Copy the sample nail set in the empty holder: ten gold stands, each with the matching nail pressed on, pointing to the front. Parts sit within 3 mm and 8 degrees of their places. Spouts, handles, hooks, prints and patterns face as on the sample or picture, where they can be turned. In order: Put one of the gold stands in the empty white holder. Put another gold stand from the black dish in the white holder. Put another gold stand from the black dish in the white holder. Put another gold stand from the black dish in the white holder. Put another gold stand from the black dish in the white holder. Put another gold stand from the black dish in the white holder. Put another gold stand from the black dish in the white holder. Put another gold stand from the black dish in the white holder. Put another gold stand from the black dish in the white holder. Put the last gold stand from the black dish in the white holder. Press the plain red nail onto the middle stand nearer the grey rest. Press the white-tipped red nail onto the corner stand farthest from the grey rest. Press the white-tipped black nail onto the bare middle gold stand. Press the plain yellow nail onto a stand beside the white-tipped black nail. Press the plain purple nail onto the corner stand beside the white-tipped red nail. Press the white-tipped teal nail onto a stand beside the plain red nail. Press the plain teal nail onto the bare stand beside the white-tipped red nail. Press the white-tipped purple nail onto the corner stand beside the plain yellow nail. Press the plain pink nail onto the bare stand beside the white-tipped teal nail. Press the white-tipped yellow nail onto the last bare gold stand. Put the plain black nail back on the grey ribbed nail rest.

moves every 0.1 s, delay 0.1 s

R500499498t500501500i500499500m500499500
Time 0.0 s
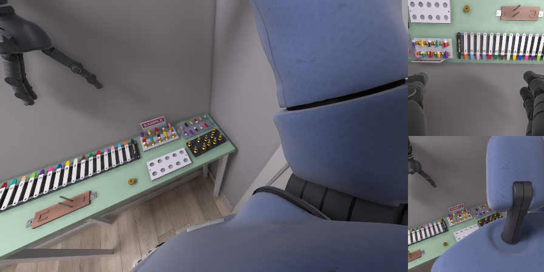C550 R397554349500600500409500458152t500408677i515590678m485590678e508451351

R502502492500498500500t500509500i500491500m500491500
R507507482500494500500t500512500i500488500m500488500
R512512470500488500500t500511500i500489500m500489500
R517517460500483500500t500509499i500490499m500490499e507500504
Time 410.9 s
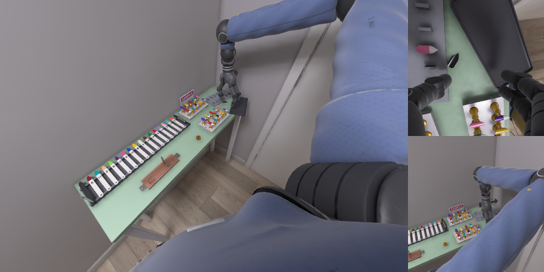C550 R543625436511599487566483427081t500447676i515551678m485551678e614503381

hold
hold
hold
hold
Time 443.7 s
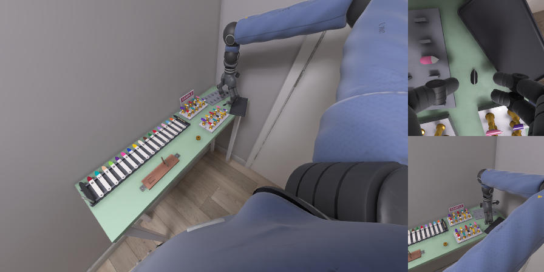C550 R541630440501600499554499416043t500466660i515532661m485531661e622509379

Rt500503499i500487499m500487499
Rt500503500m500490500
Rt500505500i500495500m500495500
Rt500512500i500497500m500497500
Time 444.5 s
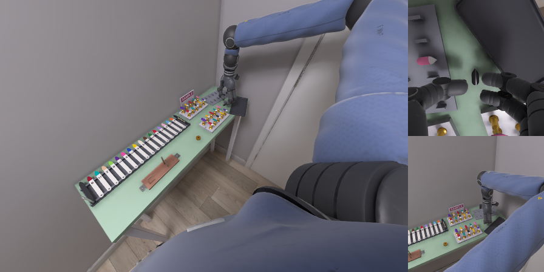C550 R541631440500600500553500415016t500477657i515516659m485515659e623509378

Rt500504501
Rt500503499i500498499m500498499
Rt500502500i500501500m500501500
R499503499501501500500
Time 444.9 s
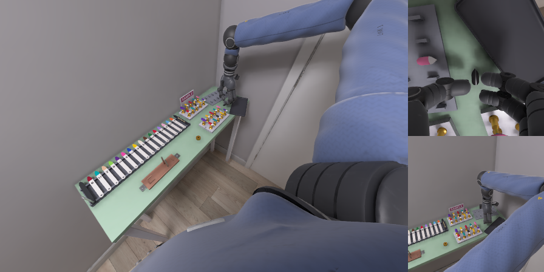C550 R541631440500600500553500415012t500481658i515516659m485515659e623509378

R498511499t500500501i500501501
R498515499m500501501
R499513499e500514504
R500508498e503516503
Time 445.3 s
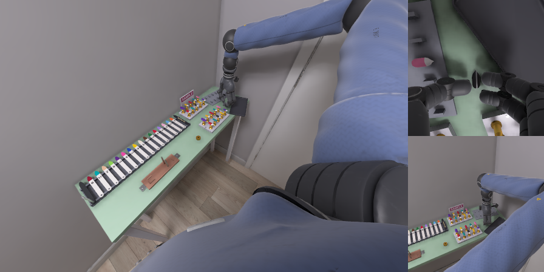C550 R540637440500600500552500414012t500482659i515517660m485517660e623513380

R500504498e504515502
R500502499
hold
hold
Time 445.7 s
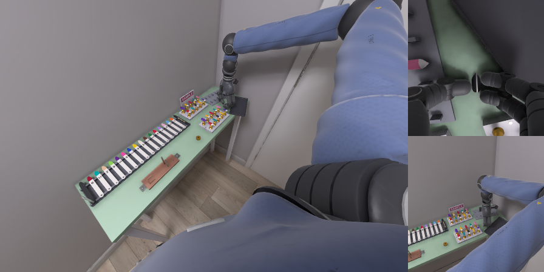C550 R540638440501600500552500414012t500482659i515516660m485517660e623516380

Ri500501501
hold
hold
R500499498
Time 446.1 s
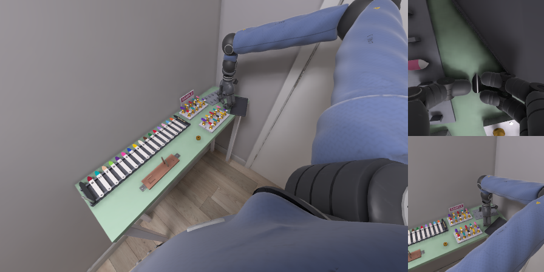C550 R540639440500600500552500414012t500482658i515516660m485517660e623516380

Ri500501501
R500499498
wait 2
Rt500505500i500496500m500495500
Ri500495500
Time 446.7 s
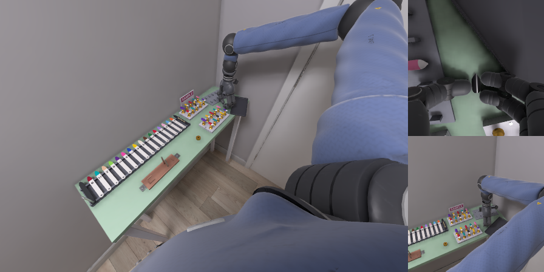C550 R540639440500600500552500414012t500482659i515516660m485517660e624516380

Rm500495500
Rt500499500i500499500m500499500
Rt500501499i500499499m500499499
hold
Rt500502499i500499499m500498499
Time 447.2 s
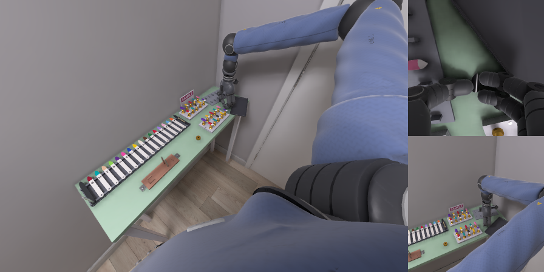C550 R540639440500600500552500414007t500484659i515514660m485514660e624516380

hold
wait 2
R500497499
R500495499
hold
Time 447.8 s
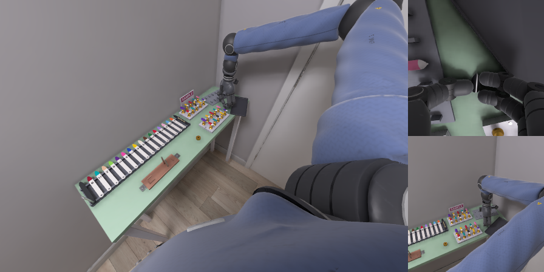C550 R540638440500600500552500414007t500484659i515514660m485514660e624516380

R499497498
hold
hold
R499494499
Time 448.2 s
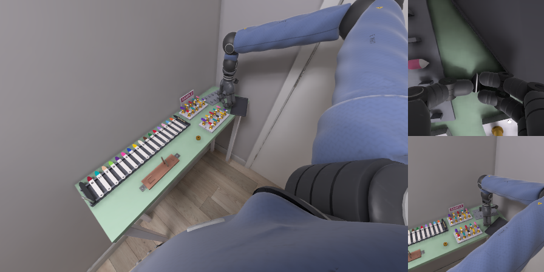C550 R540638440500600500552500414007t500484659i515514660m485514660e624515380

R500490499
R500484499
R498479500500501500500
R492479504500506500500
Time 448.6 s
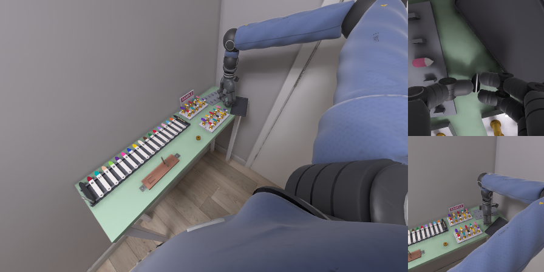C550 R540631441500600500550500414007t500484659i515514660m485514660e624513379

R487483510499512501500
R482488514499521501500
R481493516500528501500e482501510
R480496516500530502500e482503510
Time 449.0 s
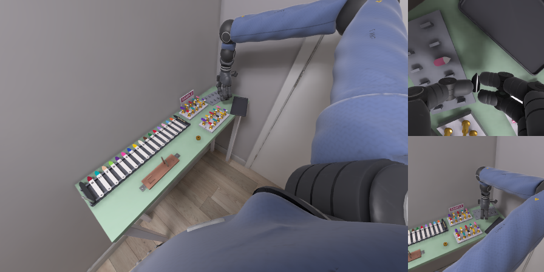C550 R533627446498600500523500403007t500484659i515514660m485514660e618512382

R480497515500530502500e484505509
R480498516501530502500
R480497517501530502500
R480499515501530502500
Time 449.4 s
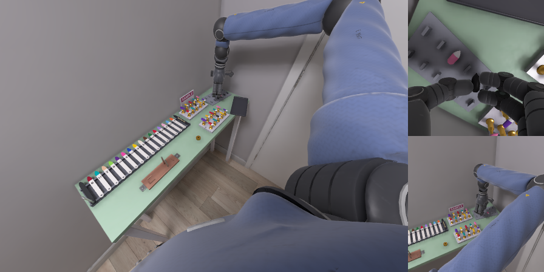C550 R525626454496600501477500403007t500484659i515514660m485514660e611514386

R479501515501530502500
R481505515501530502500
R483507514502529501500e483511509
R489510508502523501500e489509506
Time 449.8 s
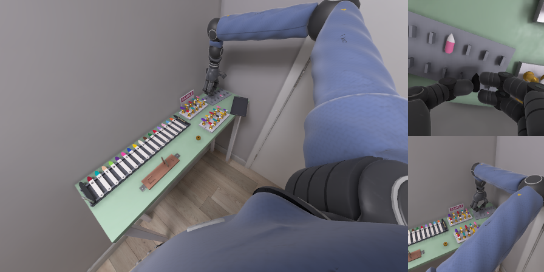C550 R516629461495600505436500423007t500484659i515514660m485514660e603519390

R495510502502516501500
R499506499501508500500
hold
hold
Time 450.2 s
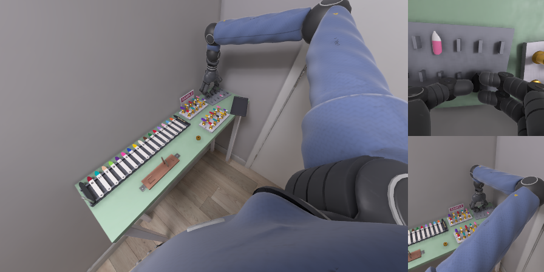C550 R515632462495600506426501433007t500484659i515514660m485514660e602520391

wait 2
R500501498
R499503496
R499503497
R499501498
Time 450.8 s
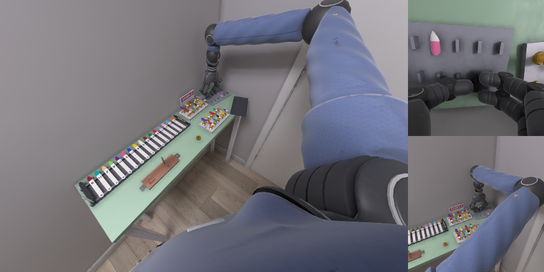C550 R515634462495600506426501433007t500484659i515514660m485514660e602521391

R499501499
hold
hold
R500498498
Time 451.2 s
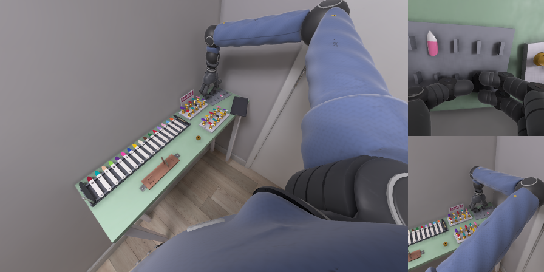C550 R515635462495600506426501433007t500484659i515514660m485514660e602522391

hold
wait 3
R499499499
hold
R500499498
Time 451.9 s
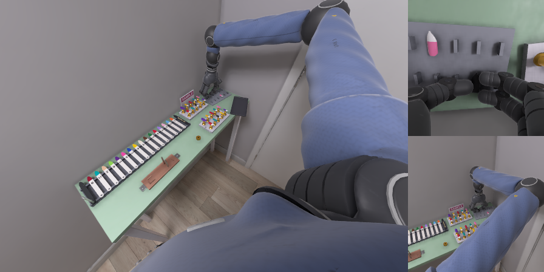C550 R515635462495600506426501433007t500484659i515514660m485514660e602522391

R500499498
hold
R499499499
hold
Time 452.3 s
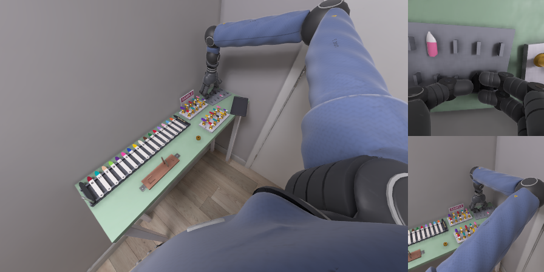C550 R515635461495600506426501433007t500484659i515514660m485514660e602522391

R500498499
hold
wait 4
Ri500499500m500499499
Rt500501500i500499500m500499500
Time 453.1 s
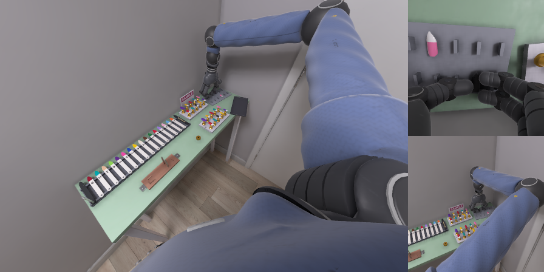C550 R515635462495600506426501433007t500484659i515514660m485514660e603522391

Rt500499500i500501500m500501500
Rt500497500i500503500m500503500
hold
Rm500503500
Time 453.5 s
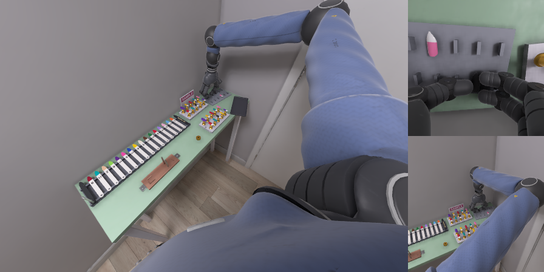C550 R515635462495600506426501433011t500482659i515516660m485516660e603522391

hold
Ri500501500
hold
hold
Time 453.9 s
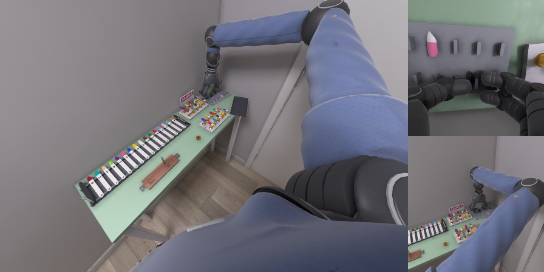C550 R515635462495600506426501433013t500481659i515517660m485517660e603522391

hold
R499498498
R498497497
R498497497
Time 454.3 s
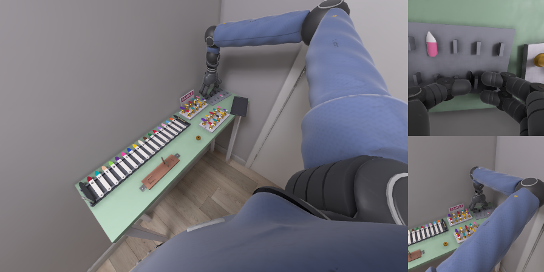C550 R515635461495600506426501433013t500481659i515517660m485517660e603522391

R498497497
R497497497
R497497497
R498498497
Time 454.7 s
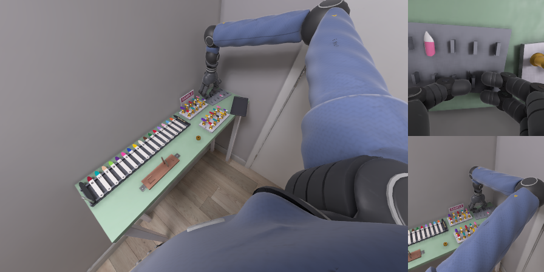C550 R514634460495600507426501433013t500481659i515517660m485517660e602521391

R498498497
R498498497
hold
hold
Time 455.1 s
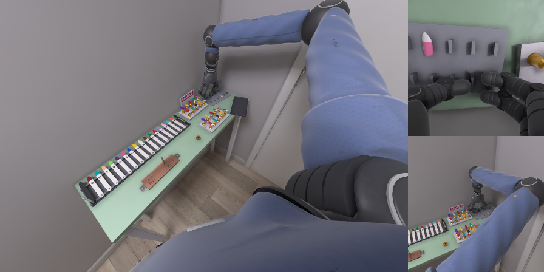C550 R513634460495600507426501433014t500481659i515517660m485517660e602521391

R500498499
R501498500
R501499500
R501499500
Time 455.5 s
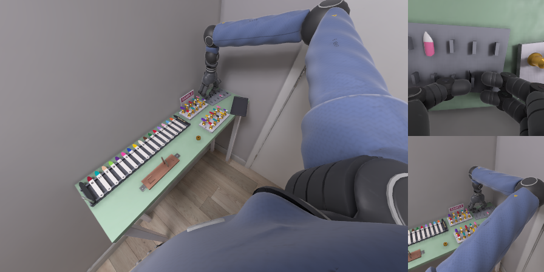C550 R514634460495600506426501433014t500481659i515517660m485517660e602522391

hold
R500499499
hold
hold
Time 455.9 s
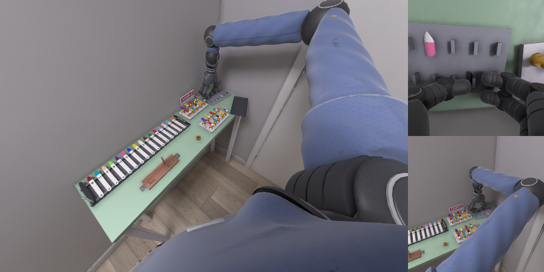C550 R514635460495600506426501433014t500481659i515517660m485517660e602522391

hold
Rt500501499i500499499m500499499
Rt500504498i500497499m500497499
Rt500502500i500499500m500499500
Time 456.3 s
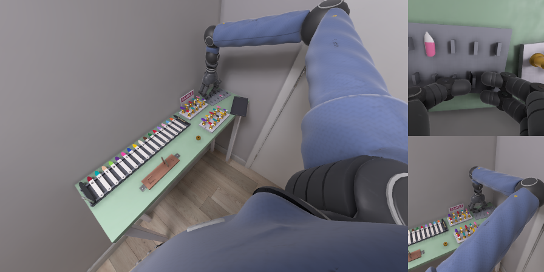C550 R514635460495600506426501433012t500482658i515516660m485517660e602522391

Rt500504499i500497499m500497499
Rt500506497i500495498m500495498
Rt500499500i500499500m500499500
Rt500500499i500499500m500499500
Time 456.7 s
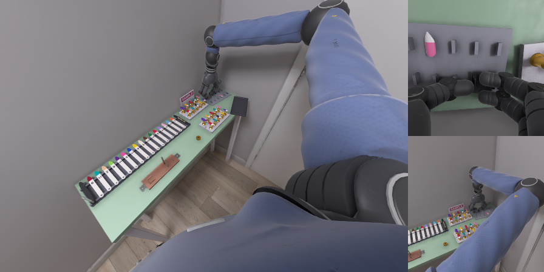C550 R514635460495600506426501433004t500486657i515513659m485513659e602522391

Rt500498503i500502502m500501502
Rt500499502i500501501
hold
R500498500500504501500
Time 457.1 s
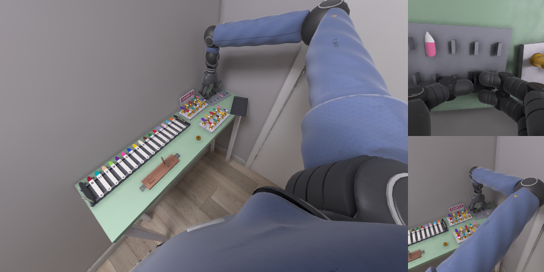C550 R514635460495600506426501433007t500484659i515514660m485514660e602522391

R500498501498510502500
R501498501496514502500
R501498501496516502500
R501498501497513502500
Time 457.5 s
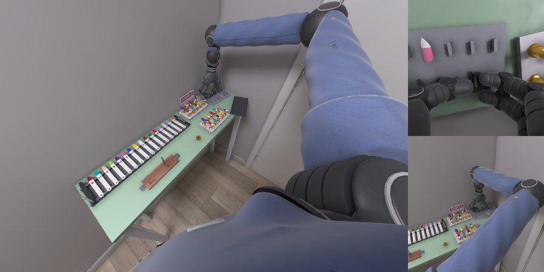C550 R514634461493600503413495451007t500484659i515514660m485514660e603524391

hold
hold
R499498498
hold
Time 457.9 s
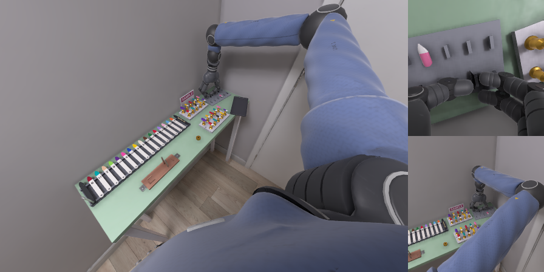C550 R514634462492600502412494453007t500484659i515514660m485514660e603525391

hold
Rt500501500m500499500
R500498499t500505500i500495500m500495500
hold
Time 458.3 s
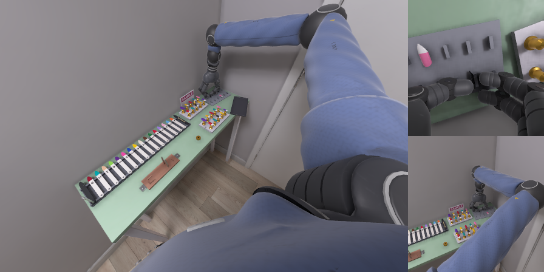C550 R514634462492600502412494453005t500486659i515513660m485513660e603525391

Rt500505500m500495500
Rt500500499i500501500m500499499
Rt500502498i500499499m500498498
Rt500503498i500498499m500497498
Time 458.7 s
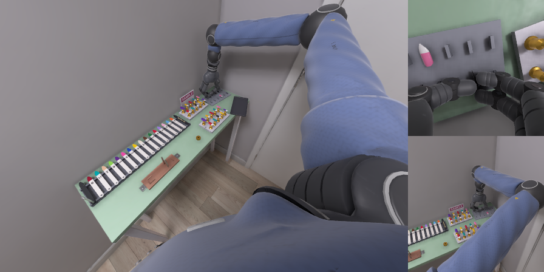C550 R514634462492600502412494453000t500489658i515510660m485509660e603525391

R500499500499504500500i500497499
R500498500498511501500i500497499
R500498500497515502500t500502499m500498499
R500498500497516502500t500502499i500497499e499504501
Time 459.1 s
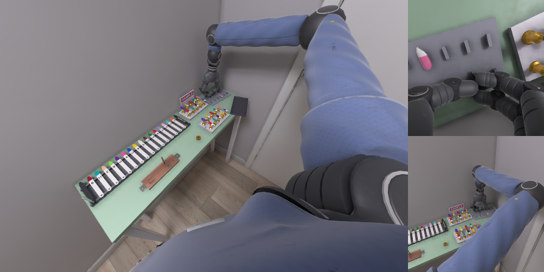C550 R515634462491600500406492466000t500492657i515508659m485506658e603526391

R500498500497515502500t500503499m500497500
R500498500498515503500t500503499i500497499m500497499
R501498499498511502500t500504499i500497499m500497499
R502498498499505501500t500504498i500496498m500496498e500499500
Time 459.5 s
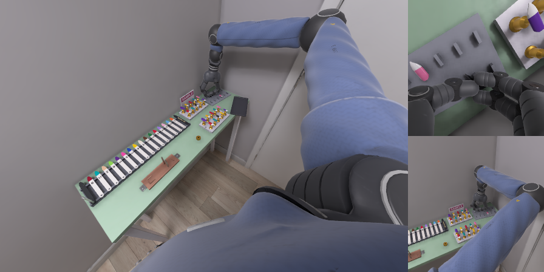C550 R515634462487599499402487487000t500493657i515506659m485506659e605527391

R501498497t500505497
R501498497i500496498m500495498e500495499
R501498497t500505497i500495498m500495498e497494500
R501498497t500505497
